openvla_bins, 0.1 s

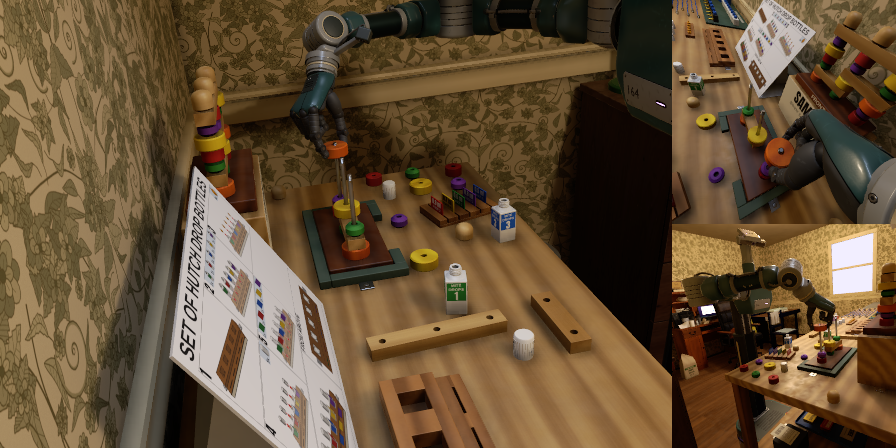R -5 -143 1179, 34 91 25, -59 41 -70, 28, tips 15 17 124, 15 74 125, 6 45 63, -10 43 56, -22 42 51. Base. Camera 572, -10 -89 -45

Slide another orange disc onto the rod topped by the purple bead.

129 139 134 128 128 128 33 128 128 128 128 128 128 128 128 128 128 128 128 128 128 128 128 128 128
